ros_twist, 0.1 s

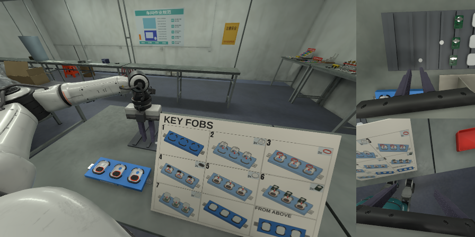R 300 -200 1072, 0 0 -100, 0 -100 0, 128. L 408 366 883, -1 0 -100, 43 -90 0, 28. Base. Camera 145 47 1264, 70 44 -57, 53 -85 0

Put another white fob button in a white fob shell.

right_twist: {linear: {x: 0.000, y: 0.000, z: 0.000}, angular: {x: 0.00, y: 0.00, z: 0.00}}
right_gripper: {position: 0.128}
left_twist: {linear: {x: 0.222, y: -0.106, z: -0.004}, angular: {x: 0.01, y: -0.01, z: 1.51}}
left_gripper: {position: 0.028}
cmd_vel: {linear: {x: 0.000, y: 0.000}, angular: {z: 0.00}}
